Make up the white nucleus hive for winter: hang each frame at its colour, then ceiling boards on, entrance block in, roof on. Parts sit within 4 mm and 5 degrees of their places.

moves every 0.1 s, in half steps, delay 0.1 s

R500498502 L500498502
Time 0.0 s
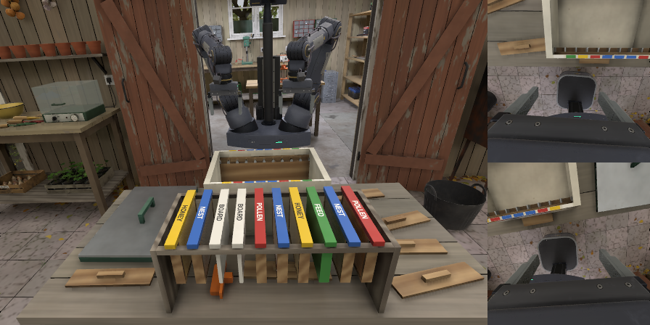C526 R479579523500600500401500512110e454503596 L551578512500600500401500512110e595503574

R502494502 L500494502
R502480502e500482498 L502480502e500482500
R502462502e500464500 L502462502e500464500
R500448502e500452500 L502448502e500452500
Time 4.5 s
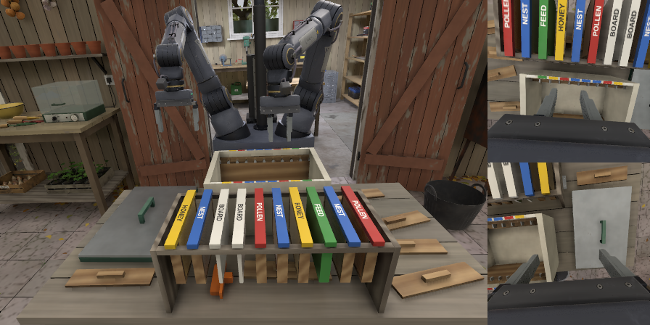C526 R440574459500599486400500504110e439488541 L522578431499599483400500504040e569495499

R394528509485500501500 L418548432482500500500
R406524509487500502500 L419546435481500502500
R433516507491500502500 L425542438481500502500
R458510504496500501500 L434538446484500501500
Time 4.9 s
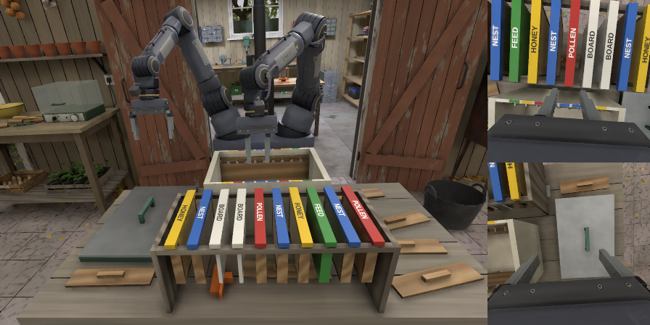C526 R418581460500597476400500503110e438489542 L505588417499596472400500503040e554504489

R481504502 L451528459487500502500
L471516474491500502500
L488506487
L496502497
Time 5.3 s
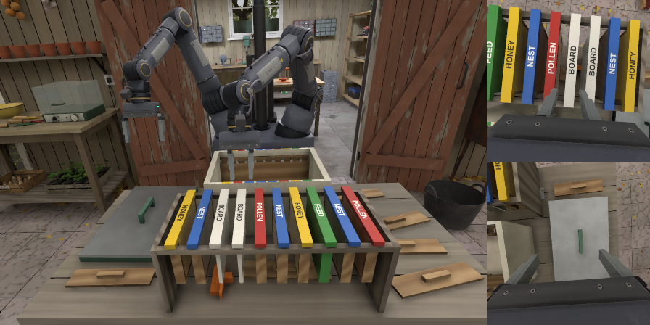C526 R412582461499597474400500503110e437489541 L495594408499593464400500503040e544511484

hold
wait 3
R505496503 L504496503
L505496505
R504496503498500500500
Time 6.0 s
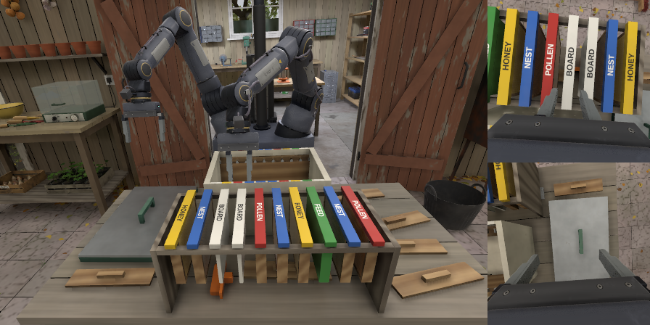C526 R412582461499597475400500503110e437489541 L494595407499593463400500503040e544512484

R502498502
hold
L502498498498500500500
L502502488496500499500
